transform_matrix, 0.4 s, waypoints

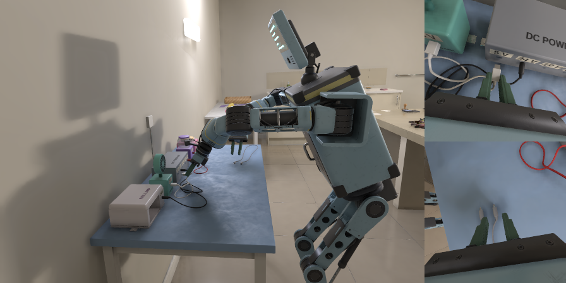R 437 -302 57, 12 56 -82, 98 -21 0, 30. L 650 9 48, 56 0 -83, 0 -100 0, 16. Base. Camera 352 1270 519, 13 -96 -24, -99 -13 -4
right matrix: 0.168 0.978 0.120 0.437 0.800 -0.207 0.564 -0.302 0.576 0.002 -0.817 0.057; gripper: 0.030
left matrix: 0.825 0.002 0.565 0.650 0.004 -1.000 -0.002 0.009 0.565 0.004 -0.825 0.048; gripper: 0.016
base: 0.000 0.000 0.000

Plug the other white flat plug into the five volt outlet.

left matrix: 0.853 -0.016 0.521 0.658 -0.009 -1.000 -0.016 0.009 0.521 0.009 -0.853 0.049; gripper: 0.000
